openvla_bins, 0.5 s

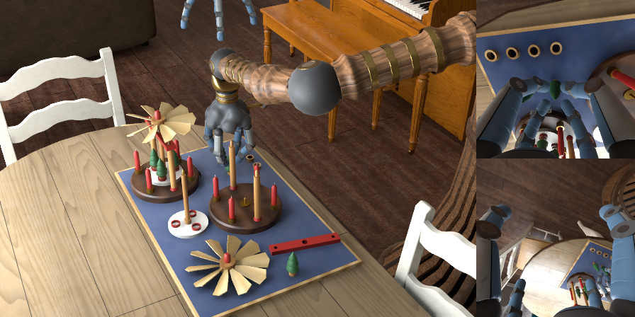R -60 -431 1970, 3 83 56, 7 56 -83, 195, tips 0 -110 179, 109 0 179, 0 109 179, -109 0 179. L -24 -9 1759, 3 83 56, 90 22 -37, 34, tips 0 26 179, 28 0 179, 0 -27 179, -28 0 179. Camera 1055, -3 -83 -56

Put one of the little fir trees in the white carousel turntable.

128 128 128 128 128 128 255 128 128 128 128 128 128 128 128 128 128 128 128 128 131 130 128 128 128 16 128 120 128 121 128 128 128 135 128 135 128 128
